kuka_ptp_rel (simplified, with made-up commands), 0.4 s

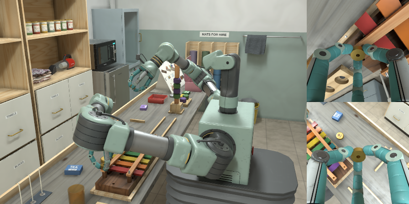R joints 109 65 -68 109 -99 90 -80, 491 -251 300, 53 53 -67, 38 -85 -37, 20, tips 0 -18 146, 17 9 146, -15 9 145. L joints 114 34 -105 109 -102 101 -65, 456 144 92, 0 1 -100, -26 -96 0, 20, tips 0 18 146, 16 -10 146, -15 -9 146. Torso joints 253. Base. Camera -50 1041 665, 31 -90 -30, -95 -32 -1

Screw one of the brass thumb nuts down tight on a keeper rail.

R: GRIP(5.1)
L: PTP_REL {A1 1.70, A2 -0.42, A3 -2.38, A4 0.14, A5 1.98, A6 -2.24, A7 -46.75}
L: GRIP(5.7)
